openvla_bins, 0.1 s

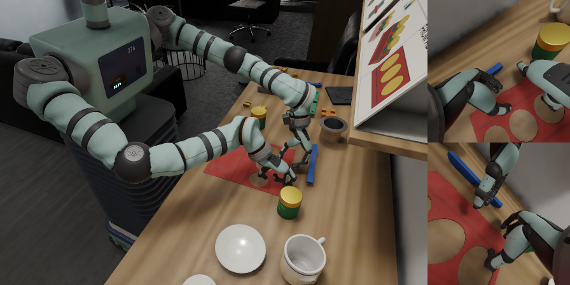R 185 118 754, 5 75 66, 90 24 -35, 34, tips 13 8 93, 13 71 93, 5 37 62. L 228 56 776, -48 72 50, -83 -56 1, 36, tips 13 -15 104, 18 -63 105, 3 -63 105. Base. Camera 606, -5 -75 -66

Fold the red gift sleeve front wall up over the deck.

128 131 130 128 128 128 106 128 128 128 128 128 128 128 128 128 128 128 128 128 128 128 114 128 128 128 128 128 128 128 128 128 128 128 128
